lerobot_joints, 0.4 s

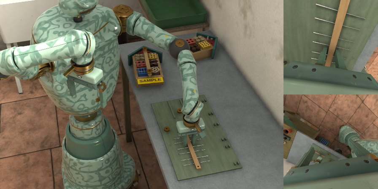R joints 148 42 -113 87 -103 135 -113, 441 -261 456, -1 0 -100, -96 -26 1, 110. L joints 88 15 -105 58 116 -84 35, 581 128 22, 1 1 -100, -56 -83 -1, 26. Torso joints 350. Base. Camera 1196 -760 1262, -53 52 -67, 71 70 -2
{"right_j1.pos": 147.8, "right_j2.pos": 41.6, "right_j3.pos": -112.5, "right_j4.pos": 86.7, "right_j5.pos": -103.5, "right_j6.pos": 134.7, "right_j7.pos": -112.8, "right_grip.pos": 100, "left_j1.pos": 87.6, "left_j2.pos": 15.1, "left_j3.pos": -105.1, "left_j4.pos": 58.4, "left_j5.pos": 115.5, "left_j6.pos": -84.0, "left_j7.pos": 34.6, "left_grip.pos": 23, "t1.pos": 349.6, "forward.pos": 0.0, "left.pos": 0.0, "turn_left.pos": 0.0}

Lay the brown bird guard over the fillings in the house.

{"right_j1.pos": 147.8, "right_j2.pos": 41.6, "right_j3.pos": -112.5, "right_j4.pos": 86.7, "right_j5.pos": -103.5, "right_j6.pos": 134.7, "right_j7.pos": -112.7, "right_grip.pos": 100, "left_j1.pos": 88.2, "left_j2.pos": 15.5, "left_j3.pos": -105.0, "left_j4.pos": 59.3, "left_j5.pos": 115.9, "left_j6.pos": -84.6, "left_j7.pos": 35.2, "left_grip.pos": 10, "t1.pos": 349.6, "forward.pos": 0.1, "left.pos": -0.1, "turn_left.pos": 0.0}
